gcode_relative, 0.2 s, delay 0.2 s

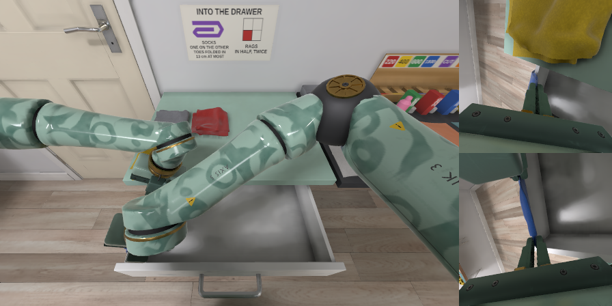R 336 205 773, 9 51 -86, 3 -86 -50, 7. L 457 210 770, -7 49 -87, -1 -87 -49, 3. Base. Head 0 49. Camera 228 0 1193, 66 0 -75, 0 -100 0

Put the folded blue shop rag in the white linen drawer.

T1 G91 G1 X0.6 Y-11.6 Z-9.1 A-0.5 B-0.3 C-0.1 S6.8
T2 G91 G1 X1.5 Y-11.7 Z-9.1 A-0.3 B-0.7 C0.2 S0.2
